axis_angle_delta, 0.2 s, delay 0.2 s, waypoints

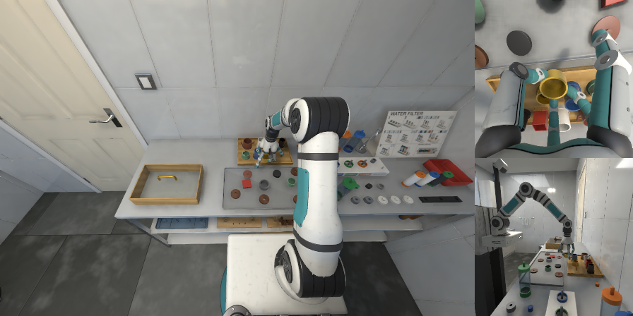R 628 4 93, 0 0 -100, 87 49 0, 42, tips 0 -29 145, 89 -29 145, 17 24 146, -17 23 146, -98 -32 141. Base. Camera 20 186 820, 64 -1 -77, -1 -100 0

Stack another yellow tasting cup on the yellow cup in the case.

position: 6.4 -3.1 0.0; rotation: -0.32 -0.21 -0.92 1.2; gripper: 2.8; thumb: 0.0 1.3 -0.6; index: 0.0 0.0 0.0; middle: -0.7 -1.0 -0.5; ring: 0.7 -1.1 -0.5; little: 0.0 0.0 -0.1
base: 0.0 0.0 0.0
